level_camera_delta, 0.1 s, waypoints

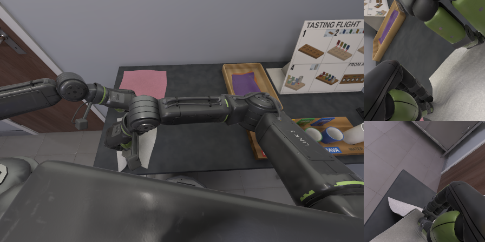R -184 455 153, 1 100 1, -100 1 -3, 0, tips 16 50 120, 16 61 125, 4 56 124, -13 54 122, -27 55 109. L -197 475 316, -1 96 28, -100 0 -4, 0, tips 13 -40 125, 19 -53 126, 3 -50 126, -13 -47 121, -27 -49 109. Base. Head 10 60. Camera 538, 0 87 50, 100 0 0

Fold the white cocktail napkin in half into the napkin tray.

R499479504501501500501t504524485i503479492m500493497r500501500l500500500 L500470505499499499500t504478491i500516493m501508496r500500500l500500500 B500499500 E496499
